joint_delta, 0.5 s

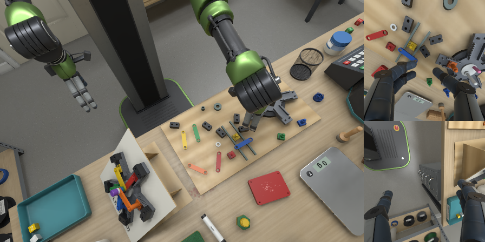R joints 0 -43 129 0 -109 0, 191 -221 164, 29 0 -96, 96 0 29, 126, tips 0 -75 146, 12 74 147, -12 74 147. L joints -9 16 68 -32 -104 -48, 538 208 107, 12 2 -99, -53 85 -5, 32, tips 0 25 146, 12 -24 147, -12 -24 146. Torso joints 769. Base. Camera 685 -86 697, -40 15 -90, 50 86 -8

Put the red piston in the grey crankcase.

Ri500500500m500500500 L444502475409698162500t500500500i500500500m500500501 B500500500
